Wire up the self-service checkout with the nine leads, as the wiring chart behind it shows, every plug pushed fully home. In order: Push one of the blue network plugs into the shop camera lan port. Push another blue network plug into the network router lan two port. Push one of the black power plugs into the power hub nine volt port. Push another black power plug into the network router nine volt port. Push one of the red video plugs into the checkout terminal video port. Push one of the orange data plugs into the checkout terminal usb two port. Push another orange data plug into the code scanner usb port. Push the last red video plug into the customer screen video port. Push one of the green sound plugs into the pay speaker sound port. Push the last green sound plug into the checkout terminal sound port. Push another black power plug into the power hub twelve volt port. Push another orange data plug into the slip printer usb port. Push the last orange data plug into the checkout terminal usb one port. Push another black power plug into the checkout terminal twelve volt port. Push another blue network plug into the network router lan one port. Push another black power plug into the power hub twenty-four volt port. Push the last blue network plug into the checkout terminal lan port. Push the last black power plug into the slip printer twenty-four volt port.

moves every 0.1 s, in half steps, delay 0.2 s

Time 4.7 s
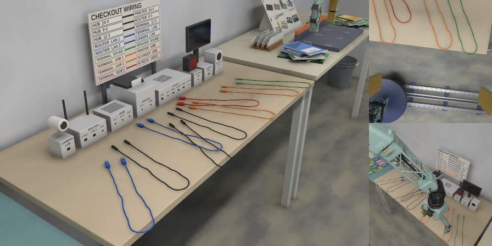C528 R638603659500600500560500580176e654429584

hold
R485504508
R460512518
R432522530
R414528538
R407532543
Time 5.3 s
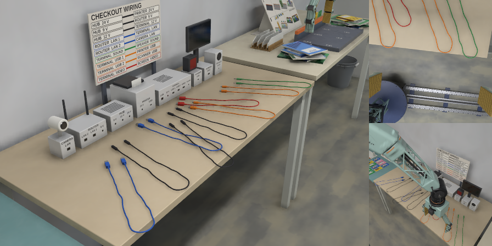C528 R632605661500600500560500580176e652430586

R404532543
R404530543
R404530543
R404532543
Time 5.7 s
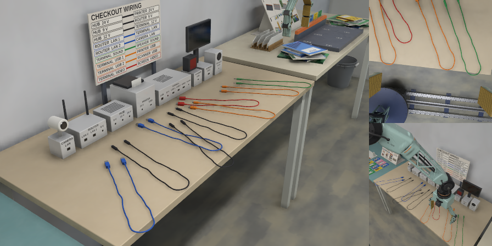C528 R612611671501600499560500580176e640439595

R404532543
R404530543
R403530544
R404532543
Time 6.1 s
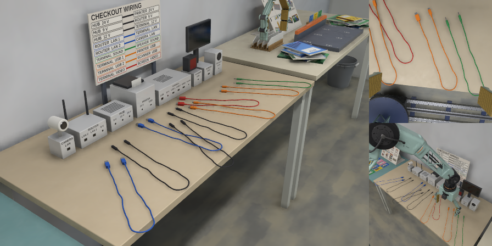C528 R591618680502600499560500580176e627450603

R404532543
R416528540
R429522533
R454514521
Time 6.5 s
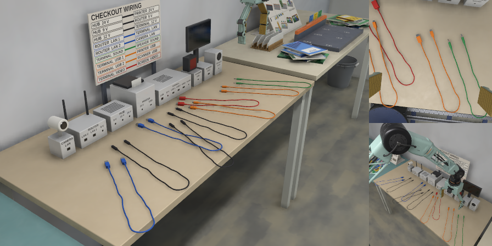C528 R570625689502600498560500580176e614463610

hold
hold
R503498500
hold
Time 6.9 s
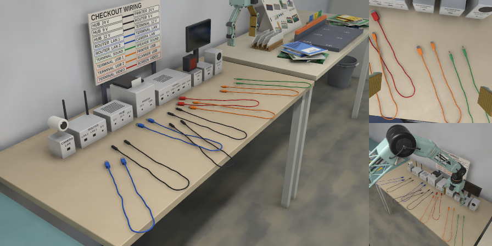C528 R562627693501600499560500580176e608470613

R489500488
R473500465
R455500440
R442500421
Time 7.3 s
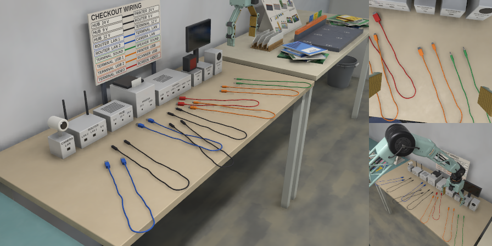C528 R561627691500600500560500580176e608469612

R436498412
R435498414
R435502414
R436500412
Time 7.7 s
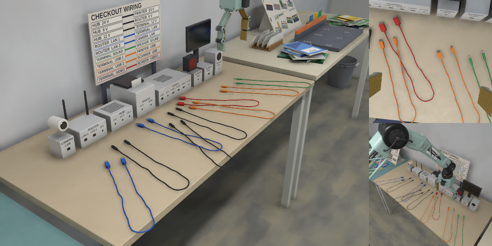C528 R548627674500600501560499580176e600464603

R436498412
R436500412
R435502414
R435502414
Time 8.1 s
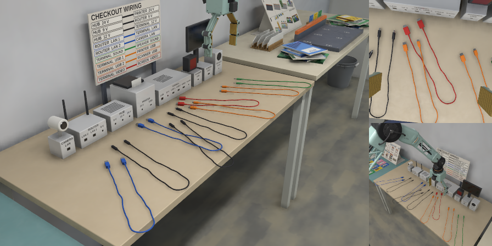C528 R534627655500600501560499580176e591461592

R435498414
R435498414
R442500421
R453500436
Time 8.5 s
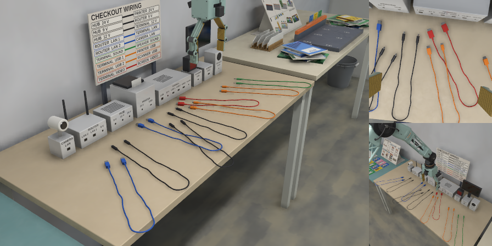C528 R519627636501600501560499580176e582459581

R471500460
R488500484
hold
hold
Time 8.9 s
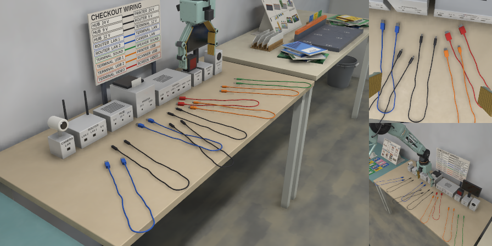C528 R510627624501600501560499580176e576459573

R497500497
R483500477
R467500453
R450500430
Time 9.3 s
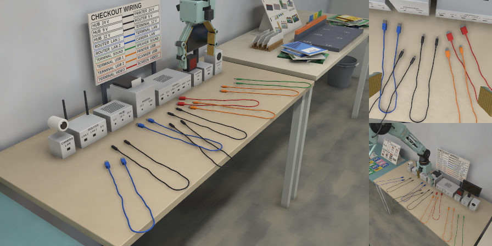C528 R510627624500600500560500580176e576459573

R441500419
R436500412
R435500411
R435500411
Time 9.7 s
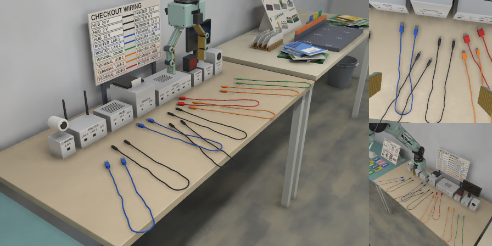C528 R498627608500600500560499580176e570459565

R435500414
R435500414
R436500412
R436500412
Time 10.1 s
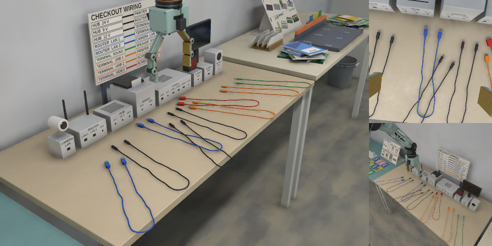C528 R484627589501600501560499580176e562461553

R436500412
R435500414
R436500415
R444502428
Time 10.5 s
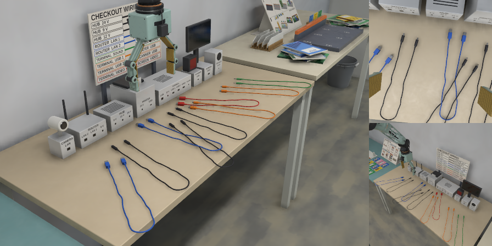C528 R470627570501600501560499580176e554464542

R458502443
R479500470
R494498492
hold
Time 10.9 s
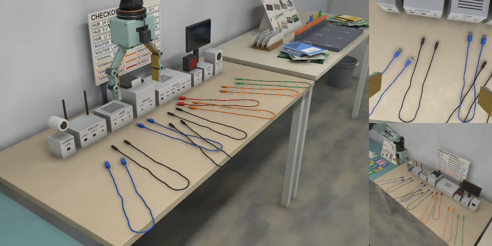C528 R459627555501600501560499580176e548468532

hold
B500501500
B500507500
B500515500
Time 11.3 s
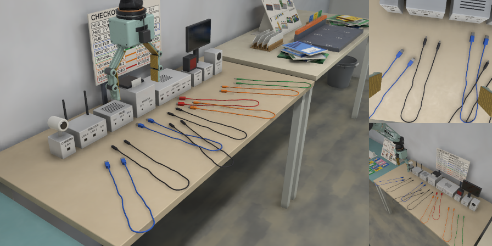C528 R459627555500600500560500580176e548468532

B500517500
hold
hold
hold
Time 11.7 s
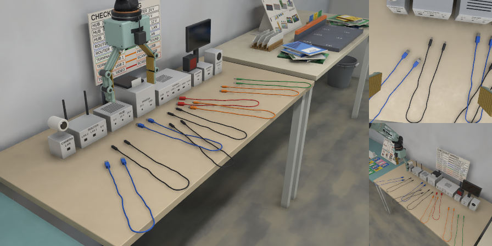C528 R455627550500600500560500580176e545468528

hold
hold
hold
R500504500
R500514500e500514500
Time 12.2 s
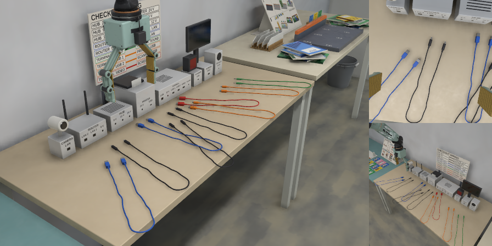C528 R456627551500600500560500580176e544468528

R500528500e500530500
R500544500e500542500
R500552500e496548502
R500552500e497546500
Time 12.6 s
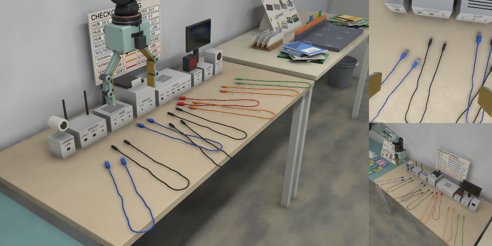C528 R456632551500600500560500580176e544471528

R500542500e500540500
R500538500e500538500
R500536500e500536500
R500538500e500538500
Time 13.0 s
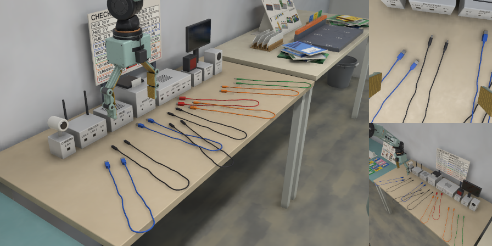C528 R456642551500600500560500580176e544481528

R500538500e501538499
R500534500e503536500
R500522500e507528498
hold
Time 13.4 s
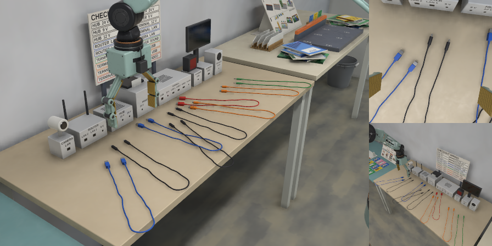C528 R456650551500600500560500580176e544490528

R500498500
hold
hold
hold
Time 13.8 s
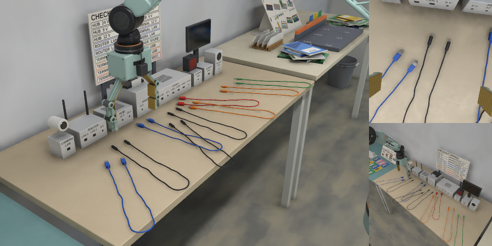C528 R456652551500600500560500580176e545493528

R485512489500510500460
R469522475500520500460
R459532465500526500460
R457532464500528500460
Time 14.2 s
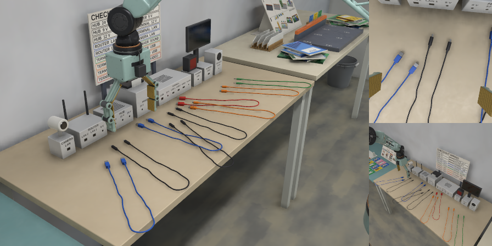C528 R454653550500600500564500577176e544494527

R456534463500530500460
R453538463501530501460
R453534463500530503460
R454532464500528503460
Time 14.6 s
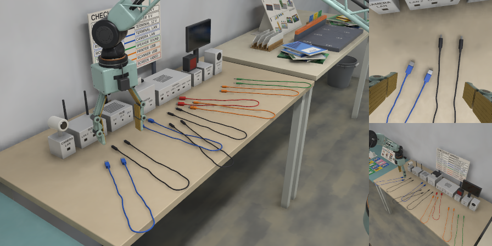C528 R444661542501600500580499561123e536504523

R459530468500526503460
R466524472500522503467
R482514484499512504500
hold
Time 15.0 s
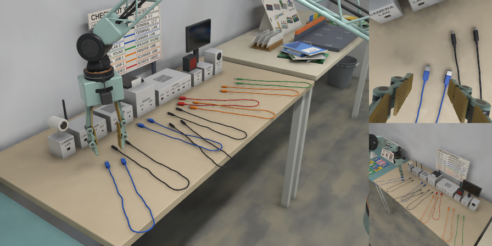C528 R434667534502600500591498542065e529514519

hold
hold
hold
R499500501500500500500
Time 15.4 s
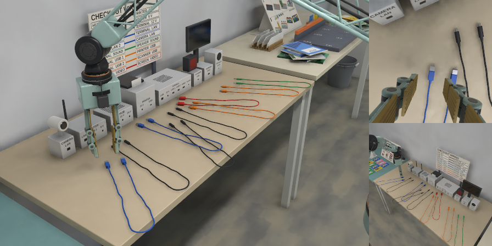C528 R433668533500600500592500539054e528515518

hold
hold
hold
R501520499500500500474
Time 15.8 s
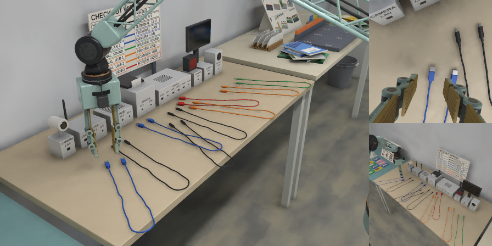C528 R433669533500600500592500540054e528516518

R501540499500502500500
R501554499
R504550498
R501540499
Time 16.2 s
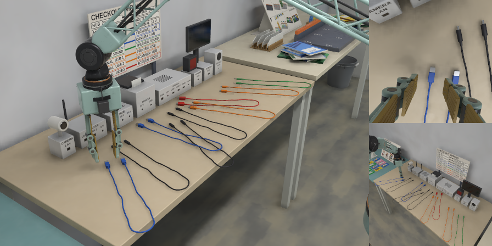C528 R433674533500600500592500539049e527518518

R501530499
hold
R500502500
hold
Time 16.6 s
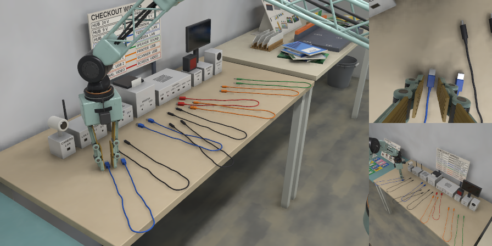C528 R434682532501600500592500539028e524523518

R499500501500500500472
R500500500
hold
hold
